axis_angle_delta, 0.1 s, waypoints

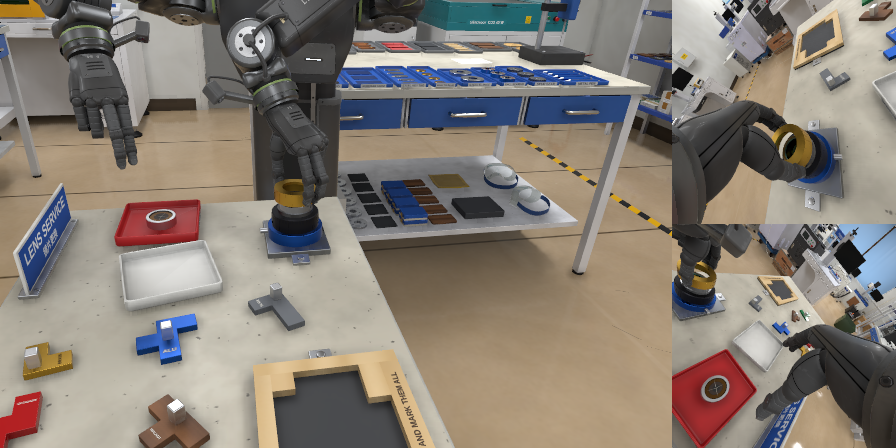R 553 -181 144, 0 1 -100, 87 50 0, 81, tips 12 -10 103, 20 88 105, 5 90 106, -8 34 56, -18 33 50. L 534 49 82, 0 0 -100, -69 -73 0, 52, tips 13 -7 105, 20 -71 106, 6 -71 106, -9 -36 47, -18 -35 43. Base. Camera 1191 106 381, -88 0 -47, -1 100 3

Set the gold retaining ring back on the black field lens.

right position: 0.0 -0.1 0.0; rotation: -0.69 -0.47 0.55 0.2; thumb: 0.0 0.0 0.0; index: 0.0 0.1 0.0; middle: 0.0 0.0 0.0; ring: 0.0 0.0 -0.1; little: 0.0 0.0 -0.1
left position: -0.1 -0.1 -0.9; gripper: 3.8; thumb: 0.1 -2.5 -0.3; index: -0.1 1.3 -0.1; middle: 0.0 1.2 -0.2; ring: 0.0 0.0 0.0; little: 0.1 0.1 0.0
base: 0.0 0.0 0.0
